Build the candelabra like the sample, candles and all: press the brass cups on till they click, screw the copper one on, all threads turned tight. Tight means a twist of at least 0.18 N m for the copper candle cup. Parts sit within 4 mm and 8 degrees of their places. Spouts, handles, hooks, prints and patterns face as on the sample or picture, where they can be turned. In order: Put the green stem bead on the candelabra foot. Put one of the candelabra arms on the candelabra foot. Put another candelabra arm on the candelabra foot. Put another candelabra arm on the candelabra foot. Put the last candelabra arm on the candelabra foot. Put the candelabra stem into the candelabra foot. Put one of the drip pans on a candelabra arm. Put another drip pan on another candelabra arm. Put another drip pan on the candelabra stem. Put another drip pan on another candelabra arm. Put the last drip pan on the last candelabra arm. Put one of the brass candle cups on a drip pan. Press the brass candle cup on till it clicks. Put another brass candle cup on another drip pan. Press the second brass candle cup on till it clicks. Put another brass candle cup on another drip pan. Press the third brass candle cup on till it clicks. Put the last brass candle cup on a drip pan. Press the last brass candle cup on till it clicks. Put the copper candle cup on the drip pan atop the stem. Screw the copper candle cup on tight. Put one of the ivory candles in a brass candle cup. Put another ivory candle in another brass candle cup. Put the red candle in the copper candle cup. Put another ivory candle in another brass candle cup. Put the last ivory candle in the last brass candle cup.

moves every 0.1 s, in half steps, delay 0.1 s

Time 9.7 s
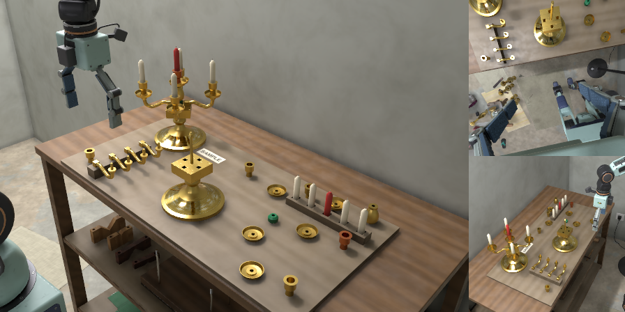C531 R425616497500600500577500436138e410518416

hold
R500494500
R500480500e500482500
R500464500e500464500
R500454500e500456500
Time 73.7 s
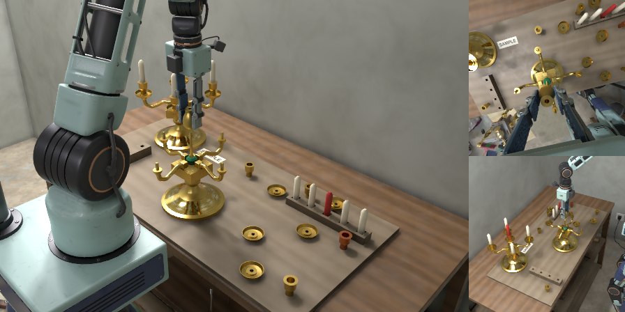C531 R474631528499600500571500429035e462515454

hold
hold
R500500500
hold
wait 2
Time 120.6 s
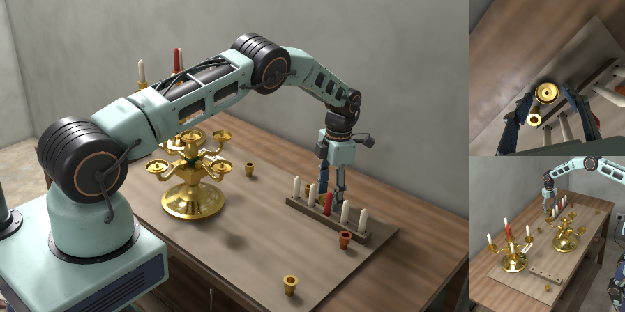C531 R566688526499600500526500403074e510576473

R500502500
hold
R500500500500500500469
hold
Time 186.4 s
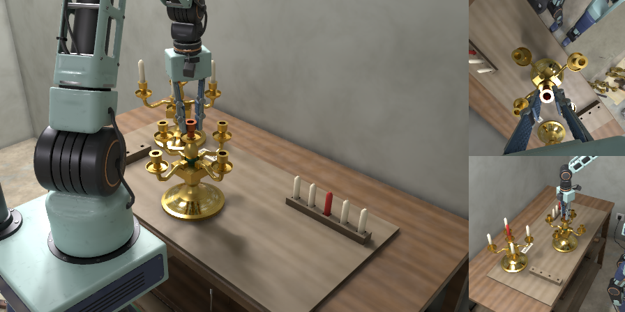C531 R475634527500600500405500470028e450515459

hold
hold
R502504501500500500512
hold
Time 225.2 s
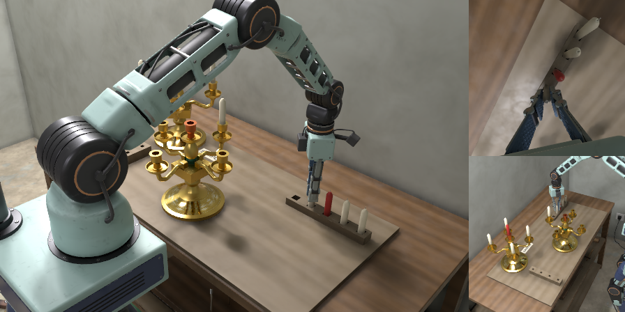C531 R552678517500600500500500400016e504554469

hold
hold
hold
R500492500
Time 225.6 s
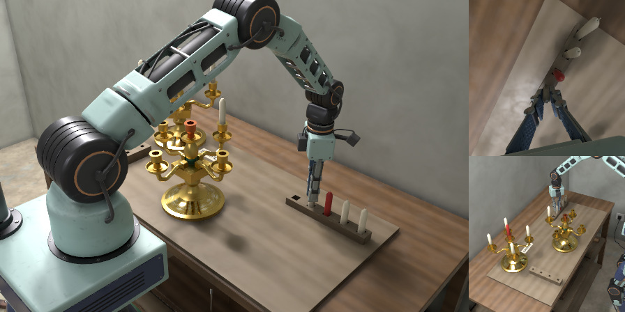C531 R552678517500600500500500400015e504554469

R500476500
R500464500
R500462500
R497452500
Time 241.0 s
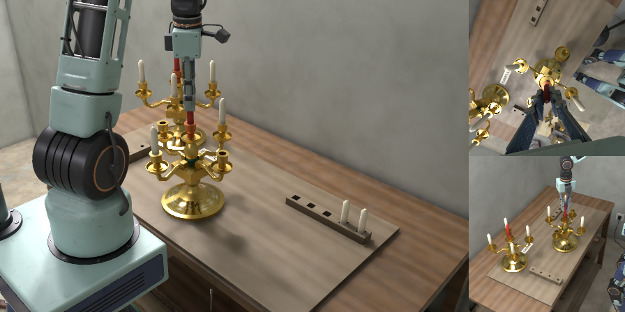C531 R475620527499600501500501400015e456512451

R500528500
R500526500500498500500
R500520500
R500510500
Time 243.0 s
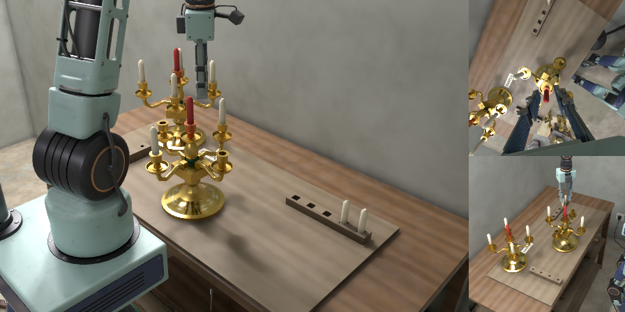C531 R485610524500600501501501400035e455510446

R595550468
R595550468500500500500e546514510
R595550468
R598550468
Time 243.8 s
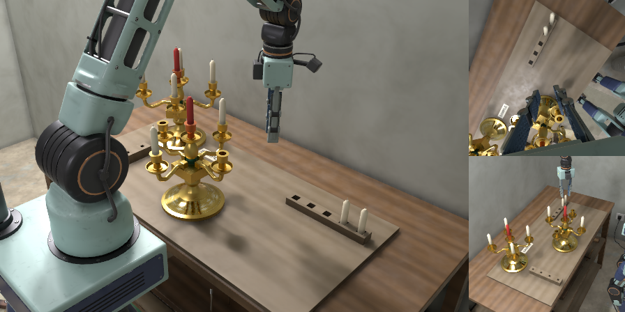C531 R526631510499600501501501400035e475517451

R595548468
R594550469
R595550468
R597548469
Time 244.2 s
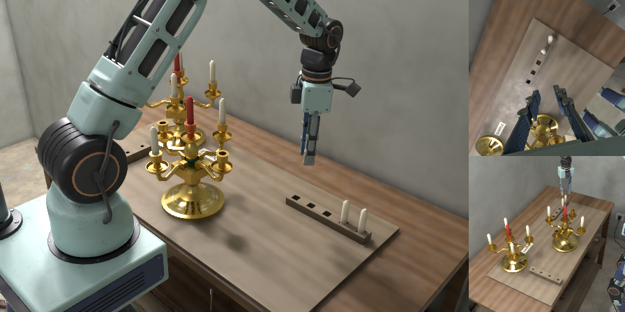C531 R546642502499600501501501400035e488526453

R597548469
R594548469
R594550469500502497500
R587548471
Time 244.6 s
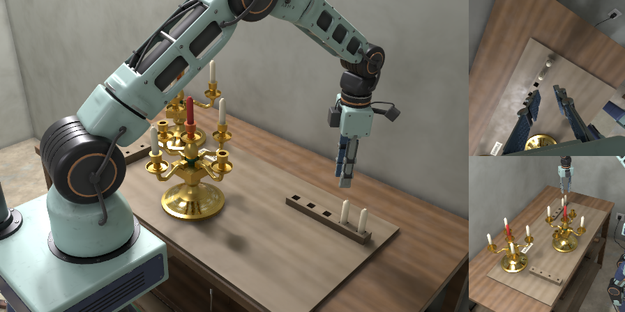C531 R567652495499600501501501400035e502538454

R565550479
R539550488
R517538496
R504522498
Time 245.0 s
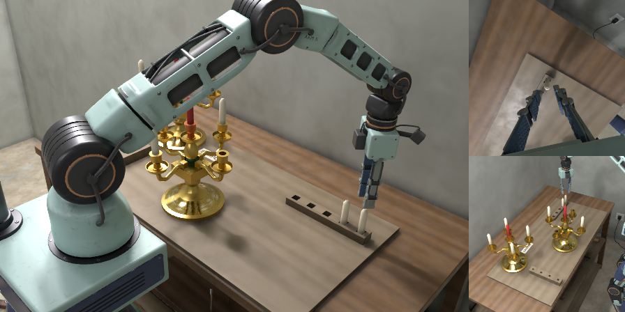C531 R579663491499600501500501400035e511550454

R500508500
R499504502500500500500
hold
hold
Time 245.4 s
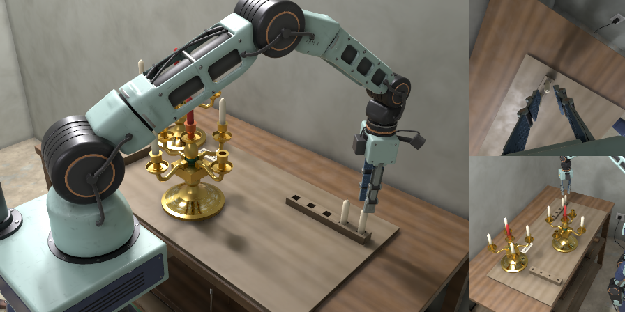C531 R579665491499600501500501400035e512552454

hold
R498516499
R498536499
R498552499
R502552501
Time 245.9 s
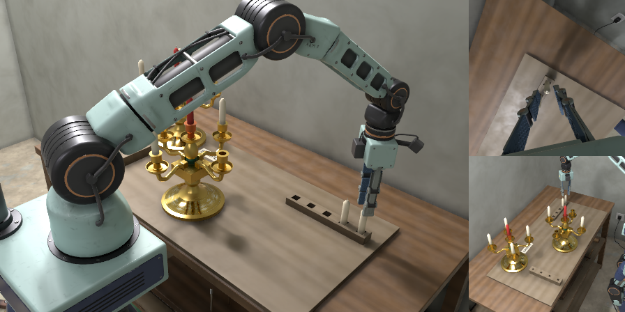C531 R579669491499600501500501400035e513554454

R500542500e513524500
R500528500e510516498
R500514500
hold
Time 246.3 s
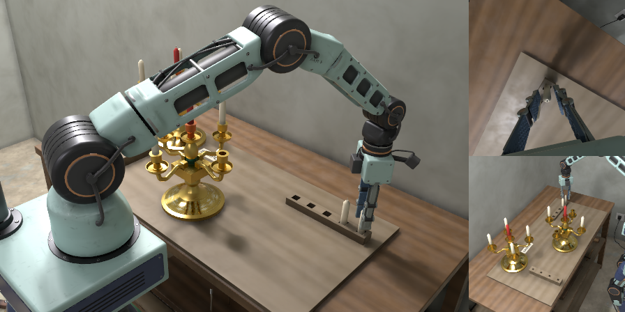C531 R579678491499600500500500400035e516559455

hold
R500498500500498500472
hold
R500500500
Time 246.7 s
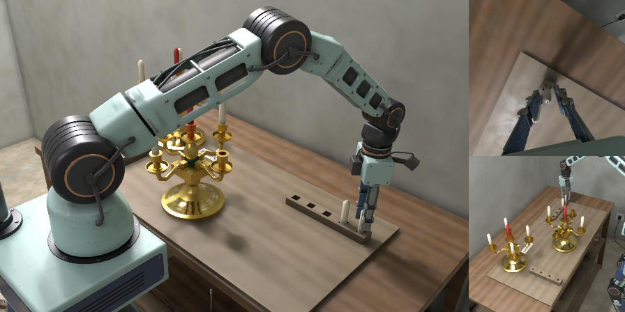C531 R579678491500600501500501400035e516559455

hold
hold
hold
hold
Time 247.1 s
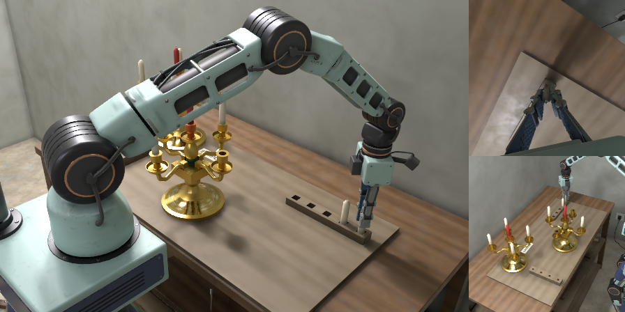C531 R579678491500600501501501400015e516559455

hold
R500498500
R500484500
R500468500
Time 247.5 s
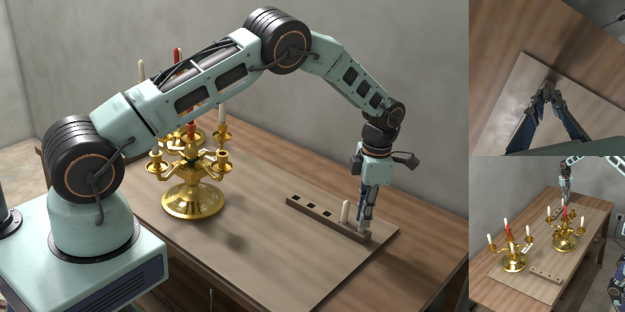C531 R579678491500600500501500400015e516559455

R500460500
R498458499500498500500
R494442500500494500500
R487422502500490500500
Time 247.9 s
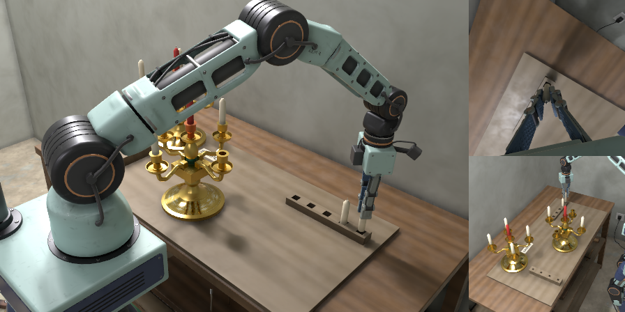C531 R579671491500600501501501400015e514554454

R472408505499488502500
R454408508500486503500
R434418513500484503500
R419430515499484502500
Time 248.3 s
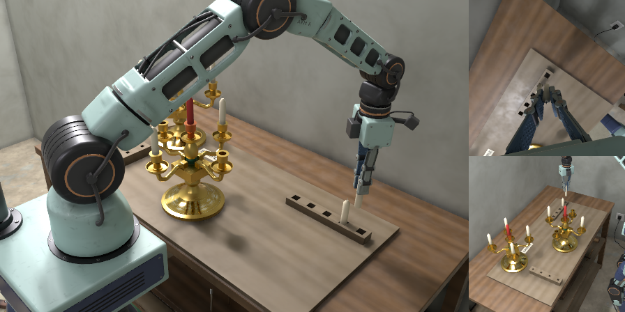C531 R573652492500600501510501400015e507542451

R408446519499486502500
R402458520500486503500
R398464519500484503500
R398468519500484503500
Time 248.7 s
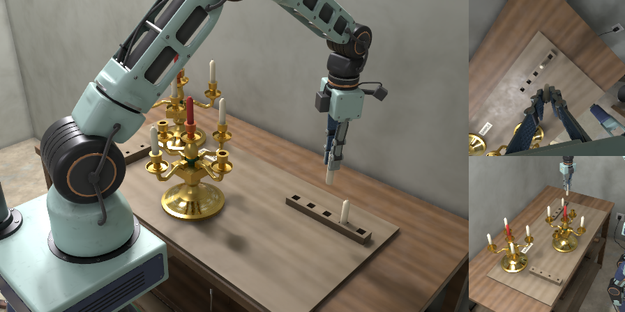C531 R554640496499600501521501402015e493527449

R397468520500486503500
R398468519500486503500
R398466519500486503500
R399466517500486503500
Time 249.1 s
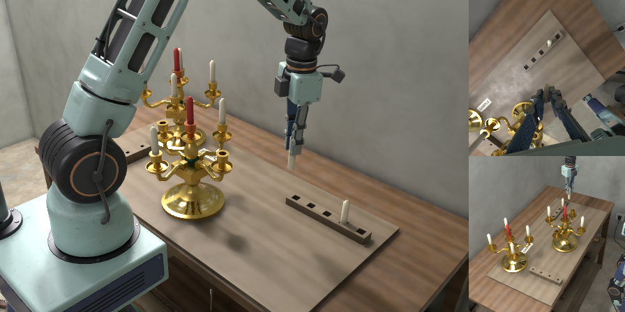C531 R532633500499600502532502405015e480518446

R398466519502484501500
R398468519500484500500
R404470518499486502500
R412474517500488503500
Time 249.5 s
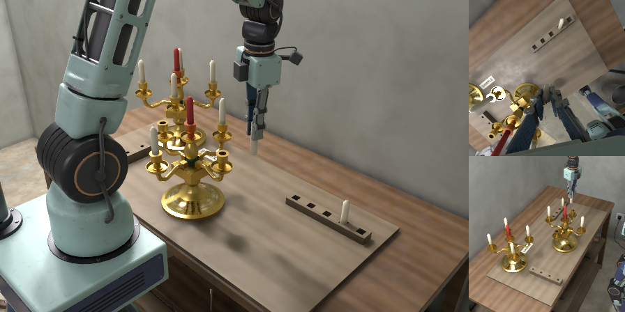C531 R510625505499600502543502410015e467511442

R434492513500490503500
R461510506500494503500
R483520504500496503500
R496518502
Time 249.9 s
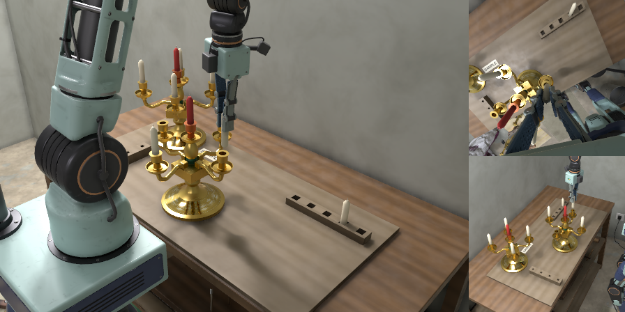C531 R495623507498600502549503413015e461509440

R500510500
hold
hold
hold
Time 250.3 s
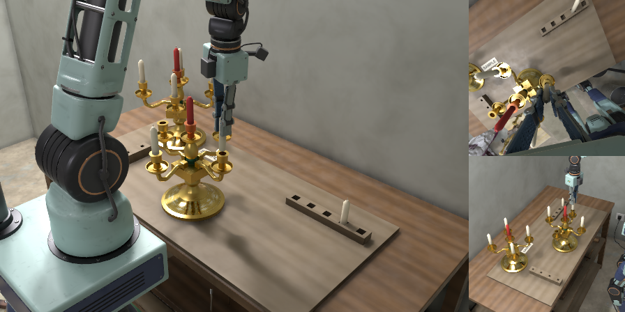C531 R495626508497600502550503413015e462509441

hold
R501506498503500500500
R501512498504498501500
R501514498
R500514500
R500516500
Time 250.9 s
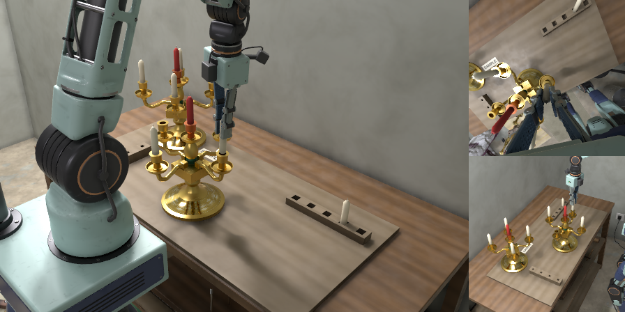C531 R495628507496600504551505414015e462510441

R500516500
hold
R499508502
hold
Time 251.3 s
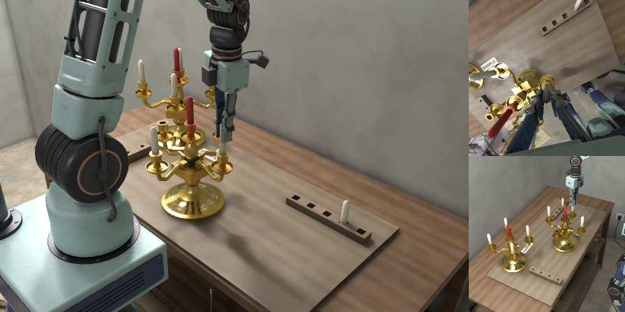C531 R495630507497600504551505414015e463510442

hold
R499514502
R499522502
R499526502
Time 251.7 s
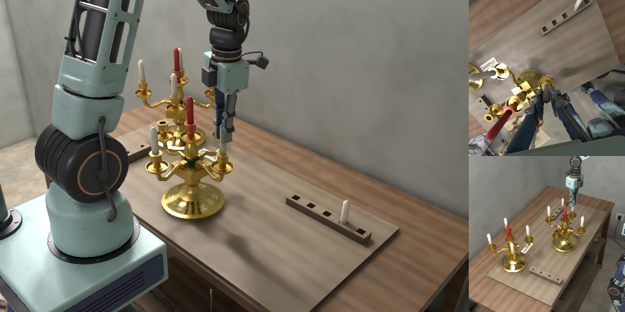C531 R495631507497600504551505414015e463510442

R497524500
R497518500
R499510502
R499504502
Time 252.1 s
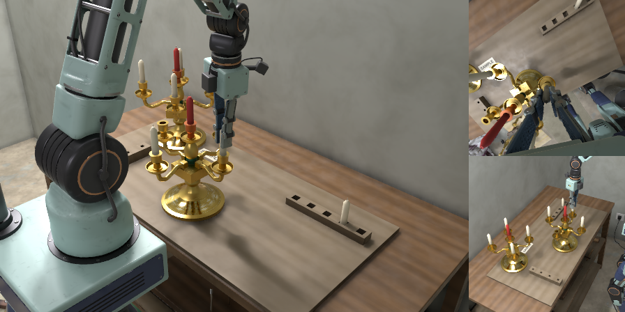C531 R495633507497600504551505414015e464511443

R499498502500500500513
hold
R500498500
hold
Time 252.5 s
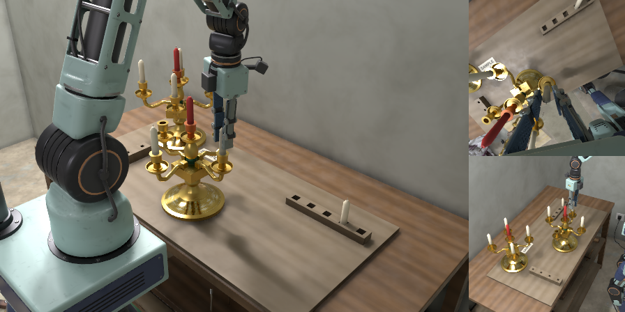C531 R495633508497600504550505414028e464511443

R500496500
R500484500
R501468498
R501454498
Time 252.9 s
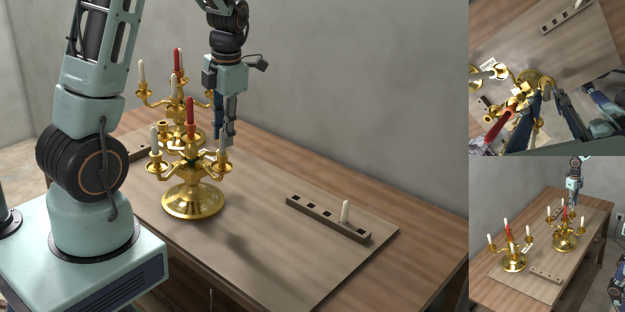C531 R495631508497600504551505414028e463510442

R501446498
R506448500
R513456500500500500507
R535474498
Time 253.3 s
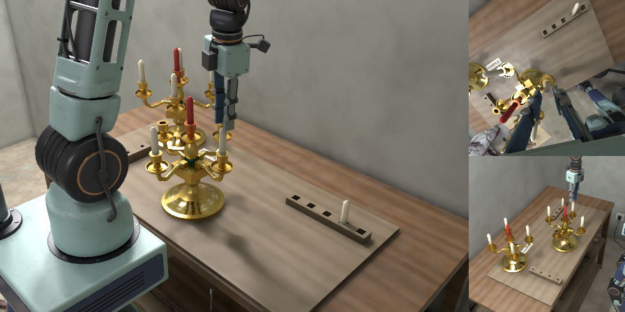C531 R496620507497600504551505414028e459508438

R559494495497500500500
R582516493497500500500e548518517
R595530493
R600536490
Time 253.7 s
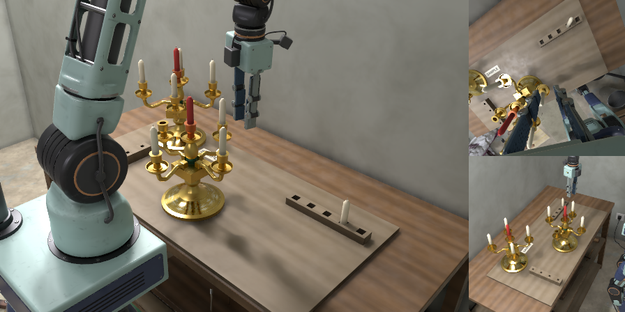C531 R509620506497600503551504414035e464510439

R600538490500500497500
R599538492
R600536493500500497500
R601536491
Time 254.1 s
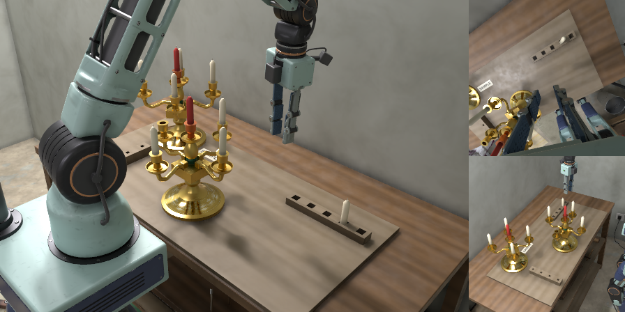C531 R531628504497600503551504414035e478517444

R601538491498500499500
R599540492
R597542493498502496500
R590554492
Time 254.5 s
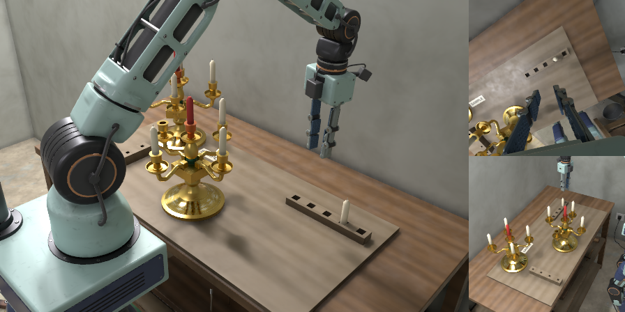C531 R553636501497600501550503414035e492527449

R578568495
R562584495
R545592496500500497500
R523582498
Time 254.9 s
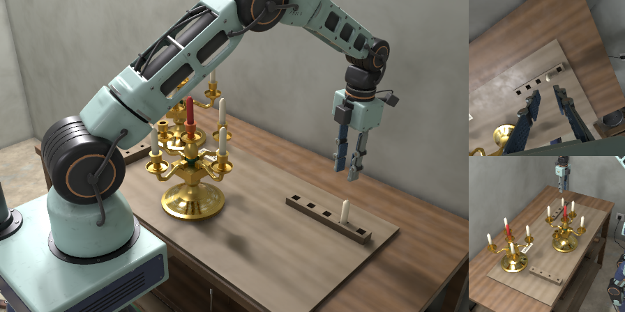C531 R568652500498600501550502413035e505541453

R507566501
R502542501
R500524500500500497500
R500508500
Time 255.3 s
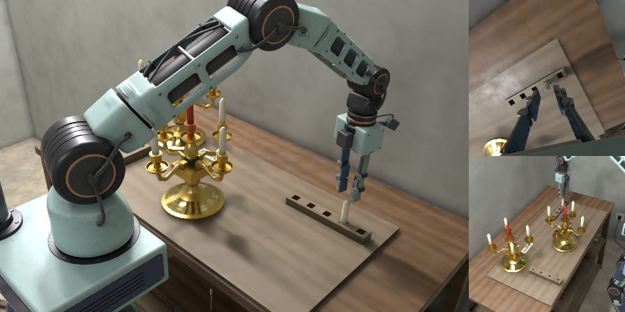C531 R570664500499600500550501413035e510549455

hold
hold
hold
hold
R500518500
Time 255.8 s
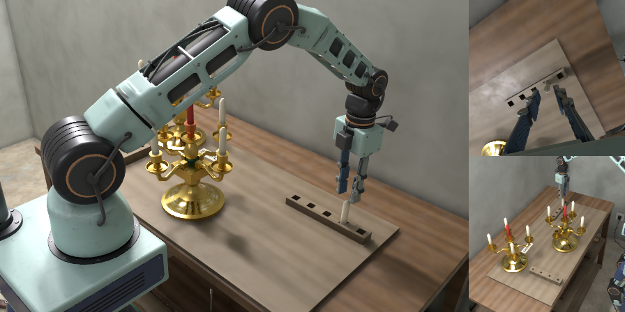C531 R570665500500600500550500413035e510549456

R500538500
R500552500
R500552500
R498544499
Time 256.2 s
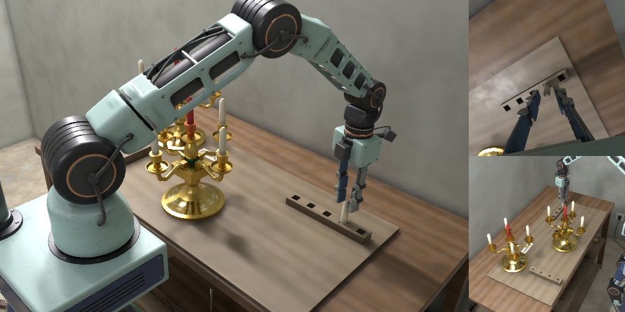C531 R570673500500600500550500413035e511553457

R500528500
R500512500
R500504500
hold
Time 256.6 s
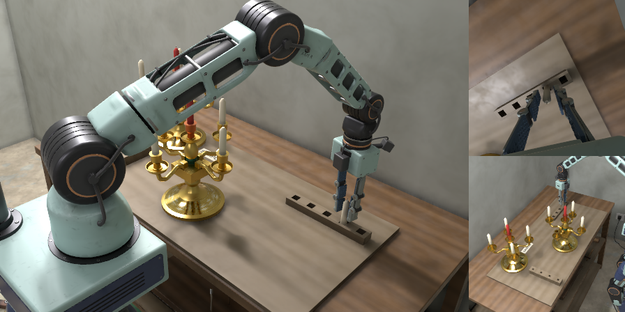C531 R570678499500600500550500413035e513557458

R500500500500500500472
hold
hold
hold
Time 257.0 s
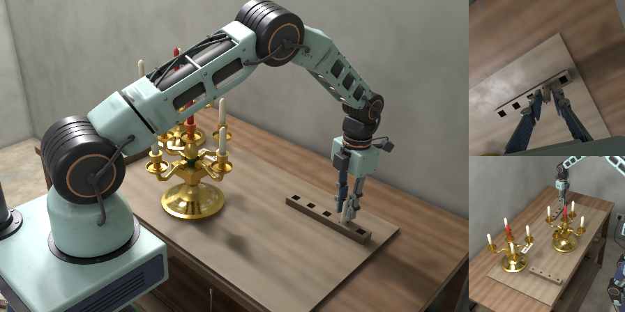C531 R570678499500600500550500413019e513557458

hold
hold
R500498500e505500491
R500484500e502492488
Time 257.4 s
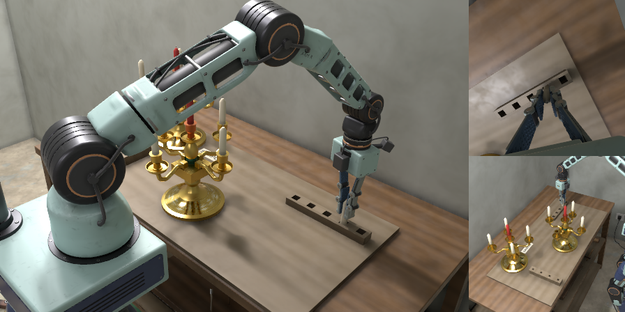C531 R570678499500600500550500413015e513557458

R501466498e494480492
R500446500
R499432502
R495414503
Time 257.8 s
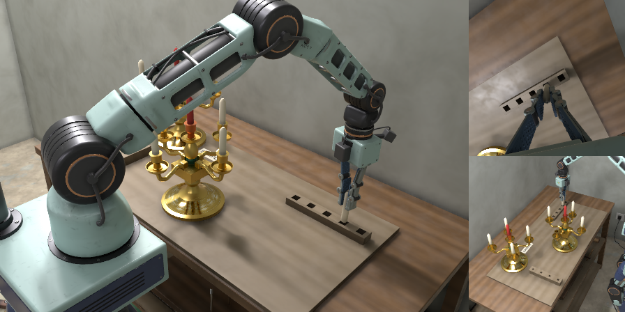C531 R570670499500600500550500413015e512553456

R488400505
R477394509
R466398513
R452408520
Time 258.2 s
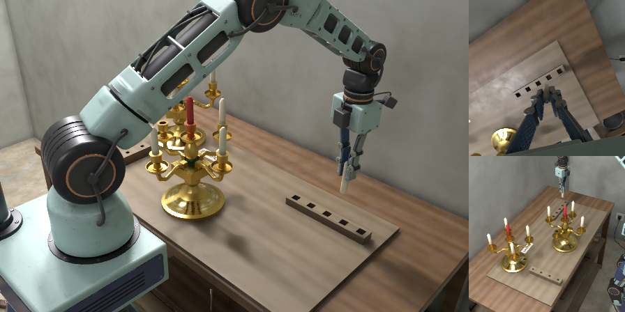C531 R567648501500600501550500413015e505541453

R438416524
R426430529497500500500
R416442534
R409456536
